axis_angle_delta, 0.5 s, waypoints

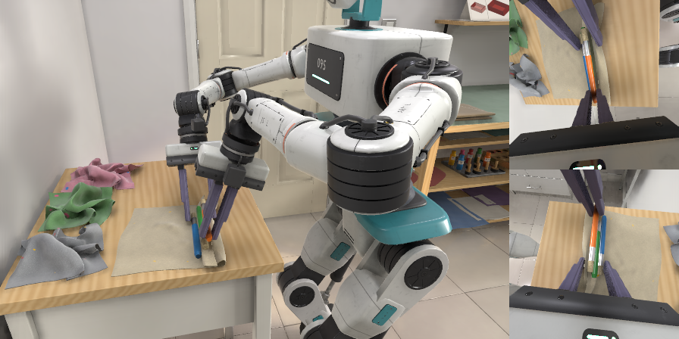R 434 40 820, -1 47 -88, 100 -4 -3, 47. L 425 164 855, 34 0 -94, -94 1 -34, 13. Base. Camera 470 790 1270, -19 -89 -41, -98 21 0

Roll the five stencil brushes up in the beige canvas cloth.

right position: 0.0 0.0 0.0; rotation: -0.36 -0.90 -0.25 0.1; gripper: 4.7
left position: 0.0 -0.8 -1.6; rotation: -0.82 -0.31 -0.49 0.1; gripper: 0.9
base: 0.0 0.0 0.0
